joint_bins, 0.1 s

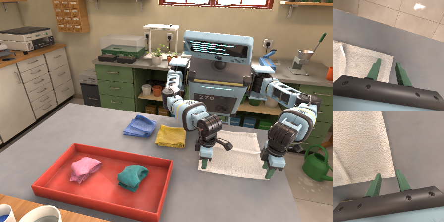R joints 124 0 -80 44 87 -100 -46, 633 -26 841, -11 2 -99, 99 1 -11, 41. L joints 129 30 -93 68 -83 96 -50, 625 231 841, -11 1 -99, 99 5 -11, 40. Torso joints 285. Base. Camera 1313 -57 1476, -85 -18 -50, -22 98 2

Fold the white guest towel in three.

126 127 127 127 127 129 127 94 127 128 128 128 127 126 128 93 128 128 128 128
